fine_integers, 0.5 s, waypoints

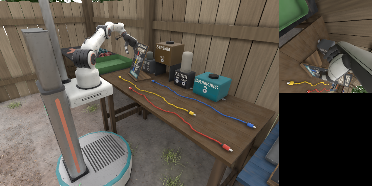R 648 310 195, -42 -62 -67, 91 -23 -36, 61, tips 21 26 176, 30 108 178, 6 108 178, -18 108 173, -39 111 155. Base. Camera -260 -960 579, 55 69 -48, 78 -63 -1
64821,30965,19547,19984,18200,-11739,6066,2136,2572,17649,2965,10763,17818,582,10774,17773,-1763,10822,17276,-3920,11140,15522,0,0,0

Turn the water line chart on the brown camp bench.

65208,29869,18761,20162,17929,-11695,6054,2147,2497,17670,2962,10765,17815,584,10793,17768,-1765,10805,17273,-3923,11155,15547,1,-9,0
